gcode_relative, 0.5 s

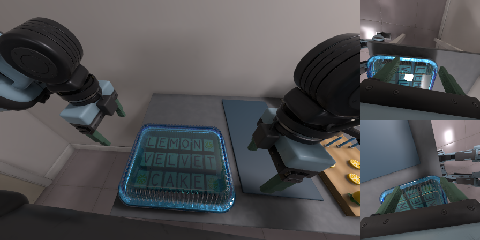R 342 -160 168, -9 0 -100, -100 4 9, 89. L 409 226 168, 11 -1 -99, 99 -3 11, 90. Base. Head 7 48. Camera 214 9 441, 66 8 -74, 12 -99 0

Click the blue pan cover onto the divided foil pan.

T1 G91 G1 X-0.1 Y-0.8 Z15.8
T2 G91 G1 X-0.6 Y2.1 Z16.3
